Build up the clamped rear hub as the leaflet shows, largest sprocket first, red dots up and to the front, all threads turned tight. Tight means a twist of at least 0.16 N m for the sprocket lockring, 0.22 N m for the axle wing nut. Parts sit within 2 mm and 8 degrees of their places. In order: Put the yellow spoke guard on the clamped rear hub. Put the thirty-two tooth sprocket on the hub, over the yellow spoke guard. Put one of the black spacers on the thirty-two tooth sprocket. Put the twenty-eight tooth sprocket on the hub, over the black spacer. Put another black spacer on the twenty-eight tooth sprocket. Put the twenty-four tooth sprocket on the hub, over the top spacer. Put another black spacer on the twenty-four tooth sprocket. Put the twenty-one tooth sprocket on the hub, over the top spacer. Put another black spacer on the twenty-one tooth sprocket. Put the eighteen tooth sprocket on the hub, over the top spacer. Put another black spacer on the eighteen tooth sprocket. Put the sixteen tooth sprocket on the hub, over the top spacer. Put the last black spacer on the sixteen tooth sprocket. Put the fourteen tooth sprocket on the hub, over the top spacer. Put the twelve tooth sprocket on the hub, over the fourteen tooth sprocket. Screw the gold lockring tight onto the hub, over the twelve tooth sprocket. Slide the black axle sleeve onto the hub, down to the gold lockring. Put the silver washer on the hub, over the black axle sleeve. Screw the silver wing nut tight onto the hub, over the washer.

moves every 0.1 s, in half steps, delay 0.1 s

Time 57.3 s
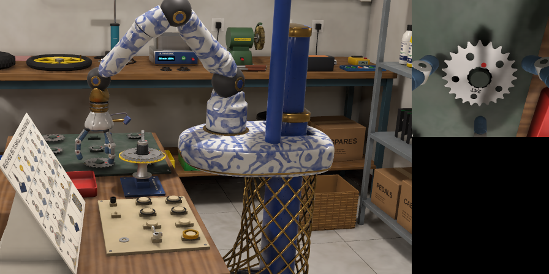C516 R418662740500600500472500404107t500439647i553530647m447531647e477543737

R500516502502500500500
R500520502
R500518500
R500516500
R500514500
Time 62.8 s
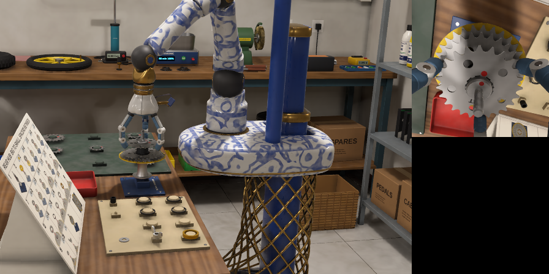C516 R456638700500600501497501400095t500444647i547527647m452527647e509528739

R500518500
R500518500t500502500i496499500m504499500
Rt500501500i499499500m501499500
R500504500t500499500i501500500m499500500
Rt500499500i502500500m498501500
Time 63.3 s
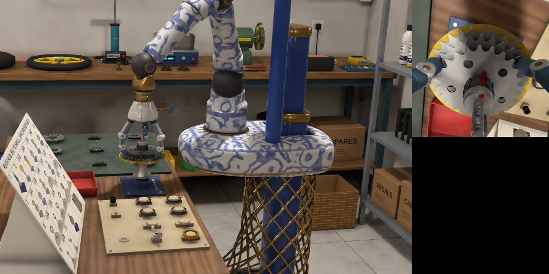C516 R456642700500600501497501400095t500443647i547527647m452528647e508530737

Rt500498500i502501500m498501500
Rt500496500i504502500m496502500
Rt500495500i506504500m495503500
hold
hold
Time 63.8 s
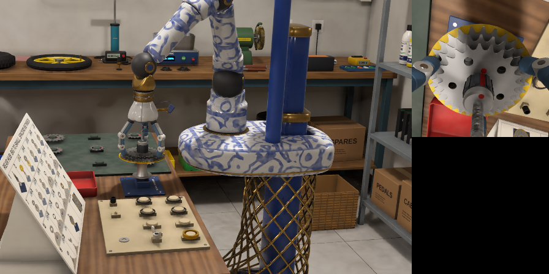C516 R456642700500600501497501400106t500438647i552530647m447530647e508530737

Rm499501500
hold
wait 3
R500476502t500506500i496497500m505497500
R500452502t500512500i491495500m510495500
R500434502500496500500t500512500i490494500m510494500e518484531
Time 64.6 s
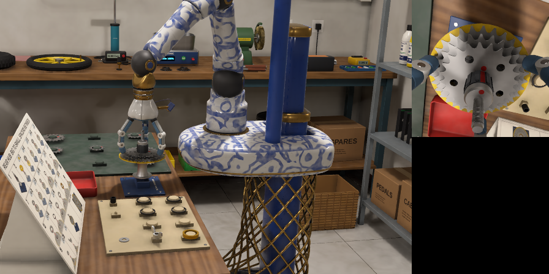C516 R456638700500600501497501400100t500443647i551529647m450529647e509528740

R500428498500494500500i490494500m510494500
R503430492500494500500t500504500i490494500m510494500
R508444487500494500500t500503500i490494500m510494500
R518466470502494500500t500505500i490494500m510494500
R527488451502494500500t500509500i490494500m509495500
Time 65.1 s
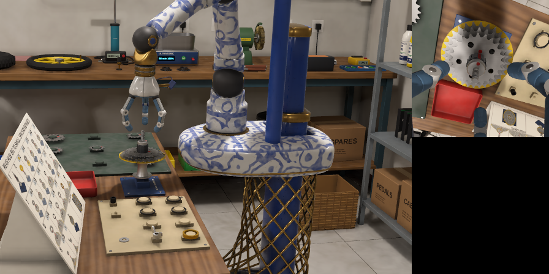C516 R458623697499600501502501400070t500453647i536520647m465520647e512525746

R538510433500494498500t500512500i495497500m505498500
R543526423498492498500t500509500i499499500m501500500
R545542422498492500500t500503499i494497499m506496499
R545552422498492500500t500502500i498499500m502499500
R541562427498490500500t500503499i497499499m502498499e511536435
